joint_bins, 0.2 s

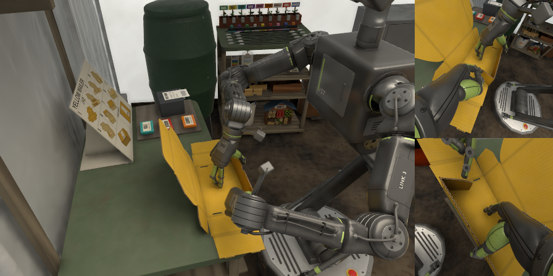R joints 66 17 -78 101 53 -87 54, 425 20 815, -28 -13 -95, 86 41 -31, 96, tips 16 -9 123, 24 106 124, 6 106 126, -10 40 66, -21 39 60. L joints 38 40 -26 86 96 -99 -10, 412 204 858, -62 -25 -74, -55 82 17, 0, tips 26 -83 88, 22 -111 122, 5 -37 69, -9 -34 63, -20 -35 59. Torso joints 361. Base. Camera 639 728 1504, -15 -79 -59, -98 22 -3

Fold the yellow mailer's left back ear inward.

128 128 128 128 128 128 128 255 128 128 128 128 128 128 128 128 128 128 128 128 128 128 128 123 142 140 131 130 136 143 0 128 128 128 128 128 128 128 128 128 128 128 128 128 128 128 128 128 128 128
